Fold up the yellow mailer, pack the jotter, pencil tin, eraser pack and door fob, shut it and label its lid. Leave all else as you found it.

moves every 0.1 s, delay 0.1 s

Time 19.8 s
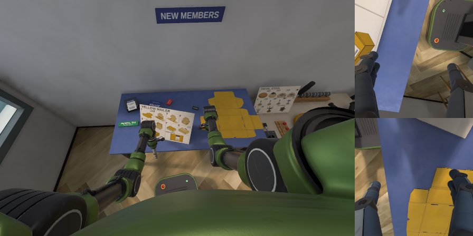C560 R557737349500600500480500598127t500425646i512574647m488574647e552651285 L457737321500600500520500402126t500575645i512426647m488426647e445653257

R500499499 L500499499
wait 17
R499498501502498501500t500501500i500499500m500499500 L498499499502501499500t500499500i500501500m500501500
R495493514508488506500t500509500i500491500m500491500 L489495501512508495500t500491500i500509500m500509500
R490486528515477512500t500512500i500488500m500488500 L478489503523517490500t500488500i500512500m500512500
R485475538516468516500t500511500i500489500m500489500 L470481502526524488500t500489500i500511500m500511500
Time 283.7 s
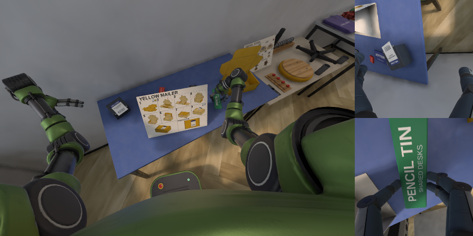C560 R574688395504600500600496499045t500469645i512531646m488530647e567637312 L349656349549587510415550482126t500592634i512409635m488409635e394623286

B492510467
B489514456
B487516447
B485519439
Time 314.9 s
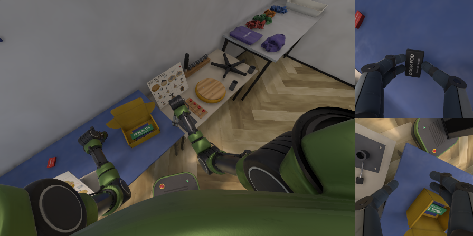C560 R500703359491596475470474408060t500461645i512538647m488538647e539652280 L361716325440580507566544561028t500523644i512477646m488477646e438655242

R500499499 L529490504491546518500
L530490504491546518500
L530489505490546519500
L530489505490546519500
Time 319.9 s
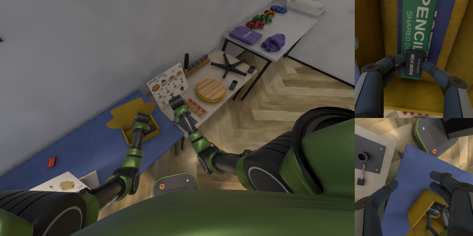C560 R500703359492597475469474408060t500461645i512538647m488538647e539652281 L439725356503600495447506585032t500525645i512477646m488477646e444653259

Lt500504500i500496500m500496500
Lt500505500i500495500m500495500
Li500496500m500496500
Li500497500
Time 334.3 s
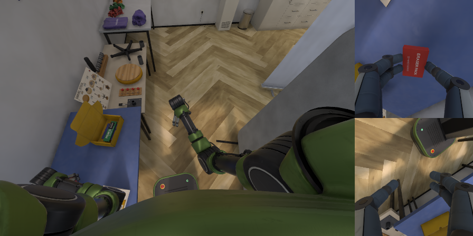C560 R500703360492597475469474408060t500461645i512538647m488538647e540652281 L340719268507598516415514450038t500528644i512473646m488473646e433655239

L531497569501520509500
L529499570502520508500
L528499570502519508500
L526499571502519508500
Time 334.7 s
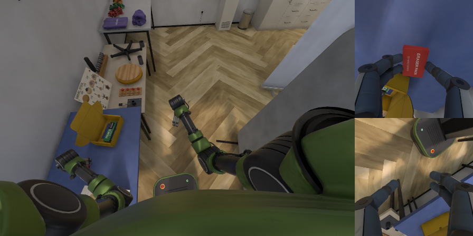C560 R500703360492597475469474408060t500461645i512538647m488538647e539652281 L350718294500599516404505473038t500528644i512473646m488473646e438655240

L524500571501518507500
L520500572500517506500
L515499574500516505500
L511499575499514504500
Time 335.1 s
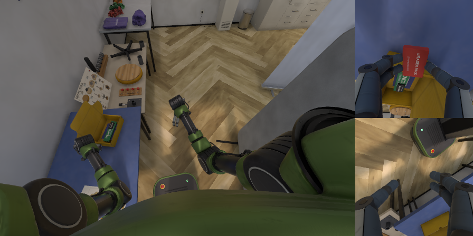C560 R500703360492597475469474408060t500461645i512538647m488538647e539652281 L358719320496599516400496494038t500528644i512473646m488473646e434654247

L508499573499513504500
L505498562499510503500
L503498546499508501500
L501498526
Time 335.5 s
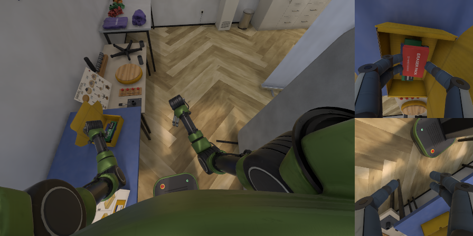C560 R500703359492597475469474408060t500461645i512538647m488538647e540652280 L360719343494599514401493508038t500528644i512473646m488473646e427650261

L501498510
hold
hold
hold
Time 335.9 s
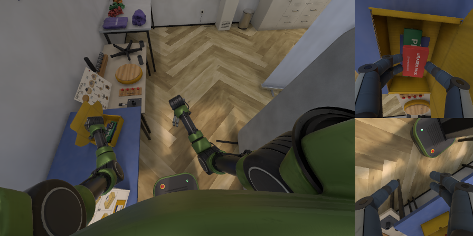C560 R500703359492597475469474408060t500461645i512538647m488538647e540652280 L360718346495599514401493510038t500528644i512473646m488473646e426649264

Rt500504500i500496500m500496500 L500513499500500497500
Rt500512500i500488500m500488500 L500527499500500494500
Ri500488500m500488500 L500536499499500492500
Rt500511500i500489500m500488500 L500536498499500491500
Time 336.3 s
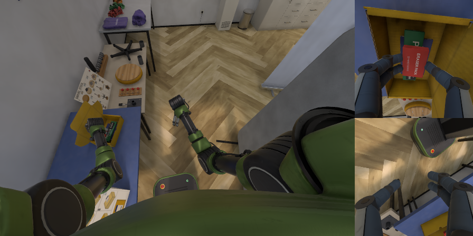C560 R500703359492597475469474408043t500470645i512529647m488529647e539652280 L360726346501599514400499510038t500528644i512473646m488473646e423648266

Rt500504499i500496499m500497499 L500531498
Rt500502500i500497500m500497500 L501524498500500497500t500489498i500510498m500510498
Rt500503499i500497499m500497499 L501513499t500496499i500503499m500503499
Rt500509497i500492498m500492498 Lt500501500i500499500m500499500
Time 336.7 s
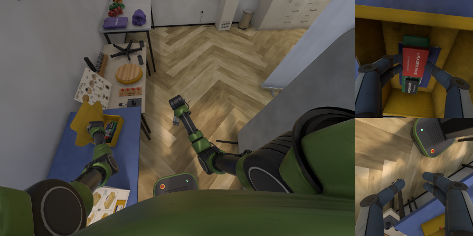C560 R500703359492597475469474408032t500475645i512524646m488524646e540652280 L360736345506599513401505510039t500529645i512473646m488473646e419645271

Rt500501500i500498500m500499500 Lt500502500i500498500m500498500
Rt500505499i500495499m500496499 Lt500503500i500497500m500497500
Rt500496502i500503501m500503501 L501499499t500504500i500496500m500496500
Rm500502501 Lt500505500i500495500m500495500
hold
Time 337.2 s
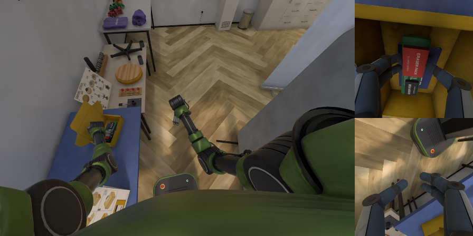C560 R500703359492597475469474408025t500479644i512520646m488521646e540652280 L360736345506599513401505510047t500533645i512469646m488469646e419645271

Li500497500
hold
hold
Lt500500501
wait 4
L501496499
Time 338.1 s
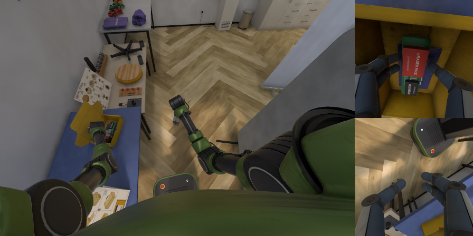C560 R500703359492597475469474408030t500476645i512522646m488522646e540652280 L360736345506599513401505510053t500536646i512466646m488466646e419645271

L501484499
L501470499500500501500
L502455499501500507500
L506448500502498510500t500504500i500496501m500495501
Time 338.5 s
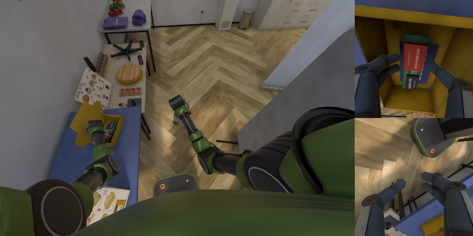C560 R500703359492597475469474408030t500476645i512522646m488522646e540652280 L360728345504599513401502510053t500536646i512466646m488466646e422647267

L522451504506489499500t500513500i500487501m500487501
L541458510511479482500i500487500m500487500
L554463514513473469500
L560465516512471463500
